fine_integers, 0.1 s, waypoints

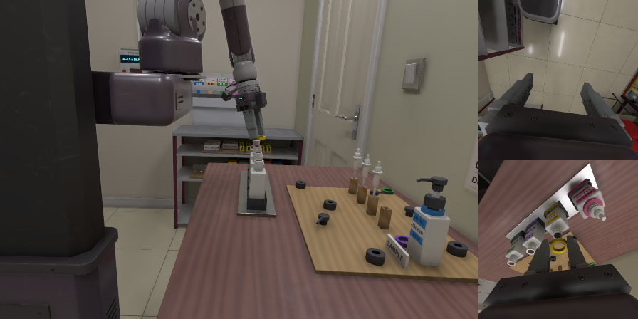R 319 -378 165, -12 -23 -96, 88 -48 0, 34. L 442 247 273, 0 0 -100, 0 100 0, 94. Base. Camera -554 -312 310, 97 -2 -25, -1 -100 4
31852,-37808,16500,25700,15172,-3421,3403,44232,24671,27256,-2,-31395,4,9400,0,0,0

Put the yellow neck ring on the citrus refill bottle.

32118,-37335,16079,25844,15057,-3385,2809,44234,24633,27267,0,-31406,6,9400,5,-25,-1
